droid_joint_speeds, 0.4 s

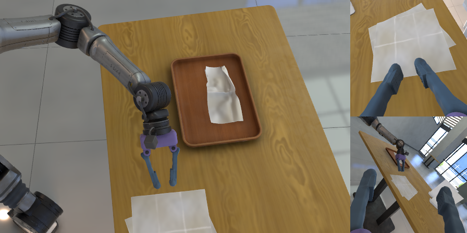R joints 24 31 -6 112 -67 75 -72, 440 -140 1023, 4 100 -7, 92 -1 40, 100. L joints 7 60 -11 98 -86 49 -44, 525 376 809, 56 -55 -61, -70 -72 0, 22. Torso joints 163. Camera 787 62 1769, -31 42 -85, 81 59 0

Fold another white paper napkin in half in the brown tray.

[0.00, 0.00, 0.00, 0.00, 0.00, 0.00, 0.00, 0.00, 0.11, -0.08, -0.08, -0.05, 0.02, 0.09, -0.11, 0.78, 0.000]
